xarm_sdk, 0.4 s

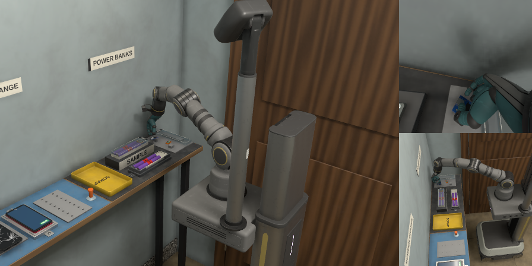R 586 -206 28, -27 31 -91, 78 -49 -40, 10, tips 14 23 90, 15 56 92, 6 37 63. Base. Camera -626 1266 953, 49 -76 -43, -83 -56 5
arm.set_servo_cartesian([585.9, -205.6, 28.0, -156.4, -6.4, 55.1])
arm.set_gripper_position(110)
arm.move_thumb(14.3, 23.4, 90.2)
arm.move_index(14.7, 56.2, 91.8)
arm.move_middle(5.7, 36.8, 62.6)
base.move(0.0, 0.0, 0.0)

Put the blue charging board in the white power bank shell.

arm.set_servo_cartesian([580.8, -204.0, 18.6, -157.1, -6.2, 54.7])
arm.set_gripper_position(112)
arm.move_thumb(14.3, 23.3, 90.2)
arm.move_index(14.7, 56.1, 91.9)
arm.move_middle(5.7, 36.8, 62.7)
base.move(-0.1, 0.1, 0.0)
